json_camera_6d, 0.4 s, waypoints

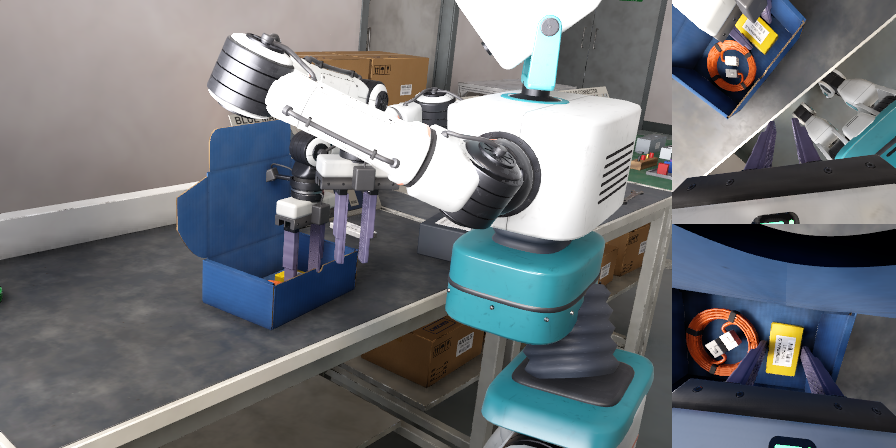R -67 106 1406, -7 95 30, 58 -20 79, 64. L 26 51 1192, -7 95 30, 97 -1 25, 30. Base. Camera 1350, 7 -95 -30
{"right": {"position": [-0.067, 0.106, 1.406], "rotation": [-0.809, -0.232, 0.541, 0.584, -0.204, 0.786], "gripper": 0.064}, "left": {"position": [0.026, 0.051, 1.192], "rotation": [-0.242, -0.309, 0.920, 0.968, -0.010, 0.251], "gripper": 0.030}, "base": [0.000, 0.000, 0.000]}

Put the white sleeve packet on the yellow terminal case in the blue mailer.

{"right": {"position": [-0.064, 0.075, 1.396], "rotation": [-0.806, -0.239, 0.542, 0.587, -0.207, 0.782], "gripper": 0.063}, "left": {"position": [0.026, 0.051, 1.191], "rotation": [-0.242, -0.310, 0.919, 0.968, -0.011, 0.251], "gripper": 0.030}, "base": [0.000, 0.000, 0.000]}
